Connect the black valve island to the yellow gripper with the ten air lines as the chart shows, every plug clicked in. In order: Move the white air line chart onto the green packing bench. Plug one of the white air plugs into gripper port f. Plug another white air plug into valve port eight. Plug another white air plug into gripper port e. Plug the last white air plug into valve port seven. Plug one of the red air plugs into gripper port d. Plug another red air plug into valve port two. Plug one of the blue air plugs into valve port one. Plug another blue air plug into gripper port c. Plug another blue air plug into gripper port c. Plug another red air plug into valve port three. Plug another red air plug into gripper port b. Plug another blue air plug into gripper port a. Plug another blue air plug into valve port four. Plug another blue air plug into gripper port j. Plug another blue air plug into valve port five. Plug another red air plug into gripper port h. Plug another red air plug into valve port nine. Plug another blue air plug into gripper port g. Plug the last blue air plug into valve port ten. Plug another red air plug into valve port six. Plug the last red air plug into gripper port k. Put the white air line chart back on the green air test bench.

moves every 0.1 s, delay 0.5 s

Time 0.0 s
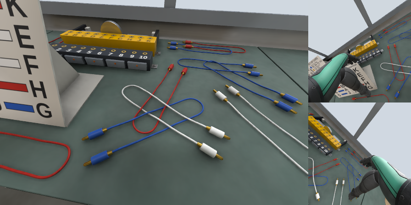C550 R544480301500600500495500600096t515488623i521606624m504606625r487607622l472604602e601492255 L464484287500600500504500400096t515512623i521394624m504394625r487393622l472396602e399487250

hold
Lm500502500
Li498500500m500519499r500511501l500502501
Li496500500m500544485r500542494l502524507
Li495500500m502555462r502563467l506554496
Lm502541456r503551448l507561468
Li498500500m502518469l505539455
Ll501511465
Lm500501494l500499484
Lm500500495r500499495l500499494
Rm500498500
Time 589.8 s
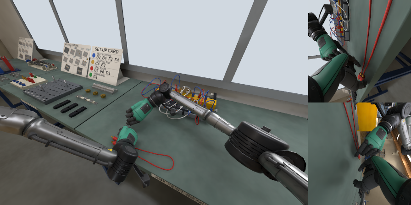C535 R469597349432566532457500410017t515524624i516570625m506543574r490540566l479539560e560563292 L462606323435567535451499413030t515484624i515422626m506456574r490460566l478461560e411525284

hold
R500500499
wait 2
L500499500
L502492497
L507486492
L516487479e511494504
L524492468e523499510
L525499467e528505512
L521506475
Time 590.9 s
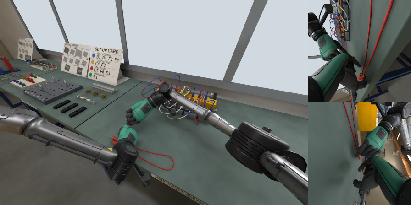C535 R469597348432566532457500410017t515524624i516570625m506543574r490540566l479539560e561563292 L462605323435567536451499413030t515484624i515422626m506456574r490460566l478461560e410524283

L513509486
L506512493
L502509499
L500506504
L498503512
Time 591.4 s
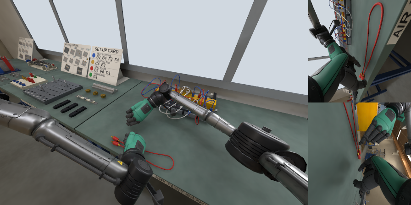C535 R469597348432566532457500410017t515524624i516570625m506543574r490540566l479539560e560563292 L472602310435567536451499413030t515484624i515422626m506456574r490460566l478461560e420525288

L495501518
L490500521
L485500522e485492494
L482500520
L481500517i500500499
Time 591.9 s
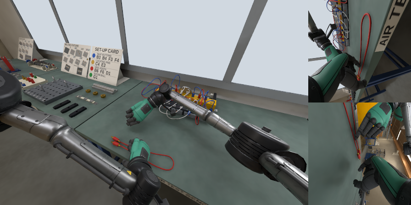C535 R469597348432566532457500410017t515524624i516570625m506543574r490540566l479539560e560564292 L474607311435567536451499413030t515484624i515423626m506456574r490460566l478461560e423528289

L483500514
L486500510
L492500505
hold
L500499500i500500501
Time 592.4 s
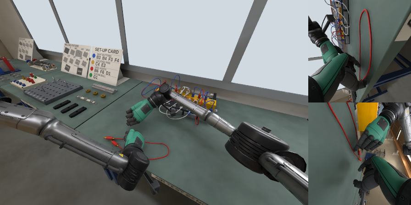C535 R469597349432566532457500410017t515524624i516570625m506543574r490540566l479539560e560564292 L466607321435567535451499413030t515484624i515423625m506456574r490460566l478461560e415525286

hold
hold
hold
hold
R500492499500499500500 L500498500t500495500i500506499
